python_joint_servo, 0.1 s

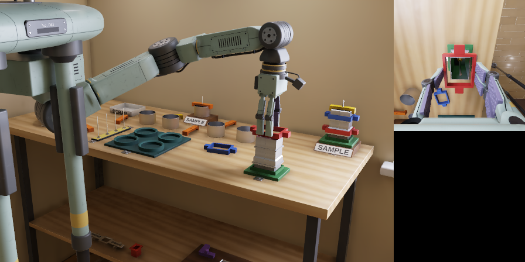R joints 35 112 86 69 70 101 -7, 407 -565 137, 0 0 -100, -99 16 0, 64. Torso joints 581. Base. Camera -727 -808 483, 88 36 -30, 38 -93 1
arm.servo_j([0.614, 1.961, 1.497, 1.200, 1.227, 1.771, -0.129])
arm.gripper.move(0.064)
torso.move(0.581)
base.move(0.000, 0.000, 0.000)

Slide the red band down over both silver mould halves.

arm.servo_j([0.603, 1.942, 1.505, 1.234, 1.237, 1.746, -0.135])
arm.gripper.move(0.057)
